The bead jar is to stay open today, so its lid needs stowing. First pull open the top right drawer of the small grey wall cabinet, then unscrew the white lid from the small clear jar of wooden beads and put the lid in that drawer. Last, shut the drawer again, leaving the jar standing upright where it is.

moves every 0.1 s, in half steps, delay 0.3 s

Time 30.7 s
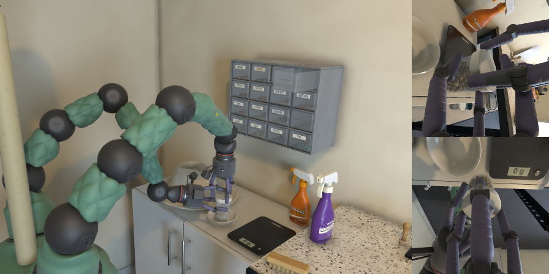C517 R518637527500600501598500481068e480540455 L519642526594525523524403506065e422549526

R498498500500546500500
R496498499500590500500
R496496499500626500500
R498496500500640500500
R498496500500642500500
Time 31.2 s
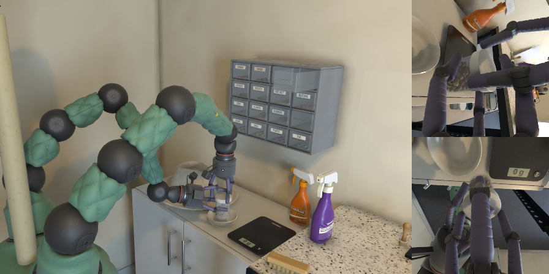C517 R518637527500600500597500477068e481540456 L519642526594525523524403506065e422549526

R498496500500634500500
R498496500500600500500
R498496500500560498483
hold
R496496499500504500500
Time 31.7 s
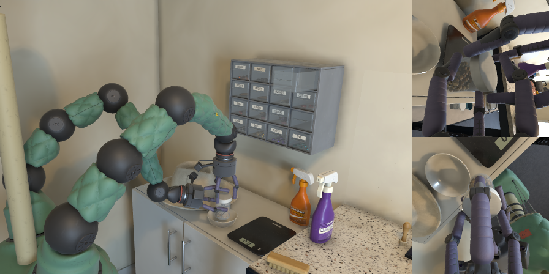C517 R518638527500600500530500405068e480540456 L519642526594525523524403506065e422549526

hold
R496496499500488500500
R498496500500452500500
R498496500500408500500
R498498500500374500500
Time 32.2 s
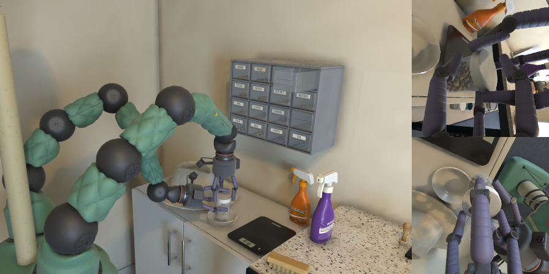C517 R518637527500600500514500401062e480540456 L519642526594525523524403506065e422549526

R498496500500360500500
R498496500500356500500
R498496500500364500510
R498496500500402500507
R498498500498446500500
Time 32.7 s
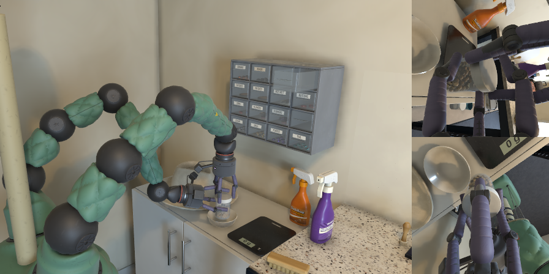C517 R518637527500600501569500427061e480540455 L519642527594525523524403506065e422549526

hold
hold
hold
R498496500500508500500
R498496500500548500500
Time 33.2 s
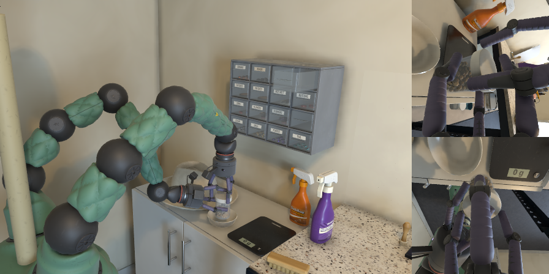C517 R518637527500600500599500483071e480540456 L519642526594525523524403506065e422549526

R498496500500592498500
R498496500500626498500
R496496499500638498500
R496496499502642500500
R496496499500634500500
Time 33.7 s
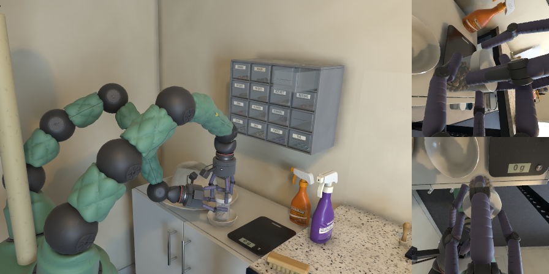C517 R518637527500600500593500463068e480540456 L519642526594525523524403506065e422549526

R498496500500602500500
R498498498500560500482
hold
R498496500500504500500
R498496500500496500500
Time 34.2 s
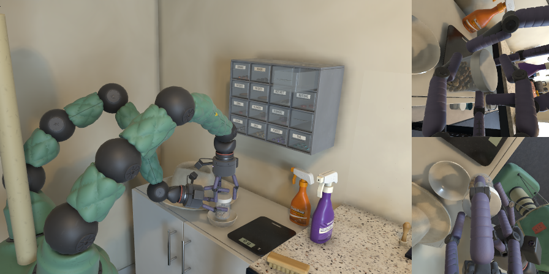C517 R518637527500600500519500402068e480540456 L519642526594525523524403506065e422549526

R498496500500488500500
R496498499500452500500
R496496499500408500500
R496496499500374500500
R498496500500360500500
